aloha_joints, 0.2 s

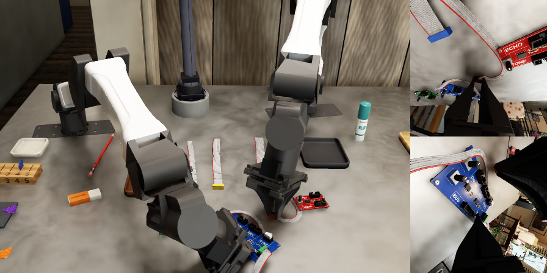R joints 21 65 44 43 45 21, 537 26 16, 6 79 -61, -24 61 76, 0. L joints 26 31 91 37 84 -15, 457 96 14, 28 -26 -92, 68 74 0, 15. Camera 1047 -132 550, -85 14 -52, 16 99 0
[0.459, 0.534, 1.581, 0.649, 1.464, -0.262, 0.19, 0.369, 1.133, 0.763, 0.744, 0.777, 0.364, 0.00]

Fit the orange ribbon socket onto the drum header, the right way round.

[0.459, 0.533, 1.581, 0.643, 1.464, -0.262, 0.17, 0.369, 1.133, 0.763, 0.744, 0.777, 0.364, 0.00]
